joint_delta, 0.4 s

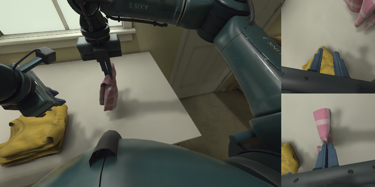R joints 105 11 -86 89 -79 96 78, 436 20 986, 6 0 -100, 1 -100 0, 3. L joints 104 56 -84 144 77 -93 27, 368 180 972, 52 1 -86, -74 -51 -45, 26. Torso joints 301. Base. Head -14 48. Camera 105 -19 1226, 64 -16 -75, -24 -97 0

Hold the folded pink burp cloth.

R506512503514504506504498 B500500500
